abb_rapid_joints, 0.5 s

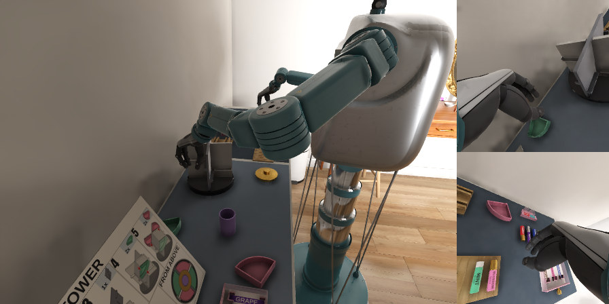R joints 14 41 -8 89 26 -67 29, 480 -445 950, -6 3 -100, 93 -36 -7, 15, tips 15 32 125, 24 62 126, 6 62 126. L joints 54 65 -73 107 41 -51 52, 482 327 1011, 0 0 -100, -100 4 0, 22, tips 15 -28 124, 24 -65 125, 6 -66 125. Torso joints 461. Base. Camera 61 918 1465, 38 -78 -49, -90 -43 -2
T_ROB_R: MoveAbsJ [14.3,40.6,-7.8,89.2,26.3,-66.8,28.8], vmax, fine, tool0;
T_ROB_R: g_MoveTo 15.1;
T_ROB_R: Set_thumb [15.5,31.8,124.9];
T_ROB_R: Set_index [24.1,62.2,125.7];
T_ROB_R: Set_middle [6.4,61.8,125.6];
T_ROB_L: MoveAbsJ [54.1,65.4,-72.7,106.6,41.2,-51.0,51.9], vmax, fine, tool0;
T_ROB_L: g_MoveTo 22.3;
T_ROB_L: Set_thumb [15.5,-28.0,124.0];
T_ROB_L: Set_index [23.8,-64.9,125.1];
T_ROB_L: Set_middle [5.9,-65.6,124.9];
Set_torso [461.1];
Set_base [0.0,0.0,0.0];

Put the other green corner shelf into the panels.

T_ROB_R: MoveAbsJ [14.3,40.6,-7.8,89.2,26.3,-66.9,28.8], vmax, fine, tool0;
T_ROB_R: g_MoveTo 14.9;
T_ROB_R: Set_index [24.1,61.8,125.7];
T_ROB_R: Set_middle [6.4,61.7,125.6];
T_ROB_L: MoveAbsJ [51.0,66.3,-79.2,84.5,53.6,-27.8,33.5], vmax, fine, tool0;
T_ROB_L: g_MoveTo 23.0;
T_ROB_L: Set_thumb [15.4,-27.9,124.4];
T_ROB_L: Set_index [23.8,-65.7,125.1];
T_ROB_L: Set_middle [6.9,-66.3,125.2];
Set_base [-0.1,0.3,0.0];
